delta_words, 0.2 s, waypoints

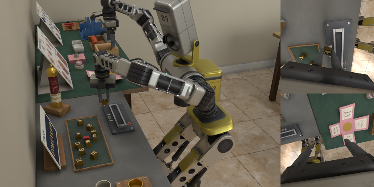R -166 556 1660, 0 100 0, -26 0 97, 110. L -181 732 1338, 0 100 -1, 100 0 -4, 24. Base. Camera 823, -1 46 89, 100 2 0

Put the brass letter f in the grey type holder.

R right 0 L right 28 down 12 away 36 ccw 15 close 24 B500500500
